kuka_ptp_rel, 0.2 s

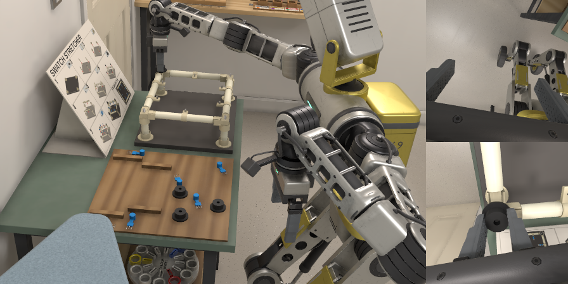R joints 84 59 -62 31 -112 99 152, 450 -634 122, 0 0 -100, 7 100 0, 28. L joints 100 85 -65 139 119 -111 60, 239 295 223, 0 0 -100, 0 -100 0, 110. Torso joints 348. Base. Camera 508 1121 920, -12 -84 -53, -99 11 5

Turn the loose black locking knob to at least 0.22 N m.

R: PTP_REL {A1 0.00, A2 0.01, A3 0.01, A4 0.01, A5 0.00, A6 0.01, A7 0.42}
R: GRIP(0.0)
